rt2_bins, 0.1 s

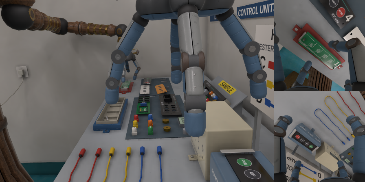R 712 -392 253, 0 0 -100, 0 100 0, 195, tips 0 -110 179, 109 0 179, 0 109 179, -109 0 179. L 477 610 57, 0 0 -100, 100 3 0, 80, tips 0 50 179, 144 0 159, 0 -49 179, -146 0 158. Base. Camera 676 -718 351, -10 96 -28, 99 8 -7

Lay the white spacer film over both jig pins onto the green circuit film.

0 128 128 128 128 128 128 0 128 128 128 128 128 128 128 128 128 128 128 128 138 120 133 128 128 128 151 128 128 128 128 128 128 128 128 128 128 128 128 128 128 128
